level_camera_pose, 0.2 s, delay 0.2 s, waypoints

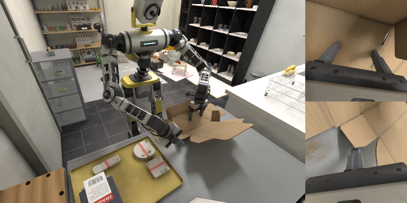R 161 619 517, 67 73 10, 66 -65 38, 0. L 291 636 752, 0 100 0, 86 0 51, 84. Base. Camera 1451, 1 57 82, 100 -2 0
R540655379567573510566435538000 L573659438500600500586500551084 B500500500

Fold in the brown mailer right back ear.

R537652392568571515563432537000 L573661438499600499586501551084
